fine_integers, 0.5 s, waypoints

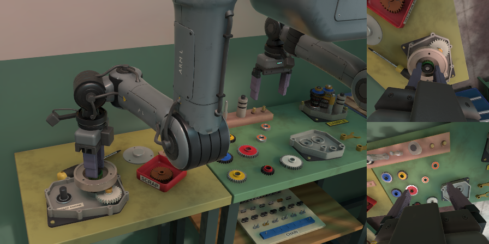R 428 -220 156, 0 0 -100, 0 -100 0, 94. L 319 350 89, 0 0 -100, -82 57 0, 32. Base. Camera -480 511 682, 78 -38 -50, -41 -91 5
42848,-22049,15612,-31413,0,-3,9400,31897,35022,8923,-14608,27759,14,3193,0,0,0

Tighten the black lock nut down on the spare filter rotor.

42838,-22064,15630,-31414,0,0,9400,31916,34924,8823,-16626,26601,19,0,-3,18,0
